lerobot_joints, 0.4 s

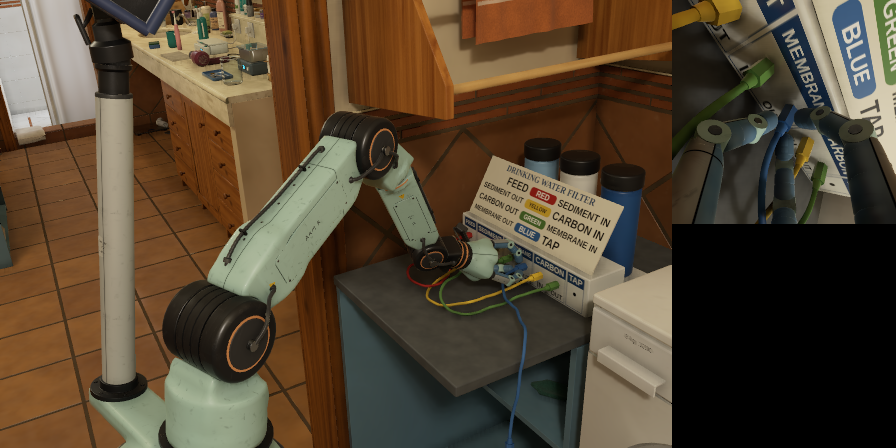R joints -8 45 93 41 -39 33, 713 5 768, 85 -28 -44, -3 -87 50, 18, tips 0 -15 147, 17 10 147, -13 8 147. Torso joints 137. Base. Camera -432 -716 1487, 60 69 -41, 73 -68 -7
{"j1.pos": -8.0, "j2.pos": 45.0, "j3.pos": 92.9, "j4.pos": 41.0, "j5.pos": -38.7, "j6.pos": 32.7, "grip.pos": 12, "thumb_x.pos": 0.0, "thumb_y.pos": -15.4, "thumb_z.pos": 146.6, "index_x.pos": 16.9, "index_y.pos": 9.5, "index_z.pos": 146.7, "middle_x.pos": -13.2, "middle_y.pos": 8.2, "middle_z.pos": 146.8, "t1.pos": 137.1, "forward.pos": 0.0, "left.pos": 0.0, "turn_left.pos": 0.0}

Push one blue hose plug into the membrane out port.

{"j1.pos": -8.0, "j2.pos": 45.0, "j3.pos": 92.9, "j4.pos": 41.1, "j5.pos": -38.7, "j6.pos": 32.7, "grip.pos": 12, "thumb_x.pos": 0.0, "thumb_y.pos": -15.3, "thumb_z.pos": 146.6, "index_x.pos": 17.0, "index_y.pos": 9.9, "index_z.pos": 146.9, "middle_x.pos": -13.1, "middle_y.pos": 8.3, "middle_z.pos": 146.9, "t1.pos": 137.2, "forward.pos": 0.1, "left.pos": 0.0, "turn_left.pos": 0.0}
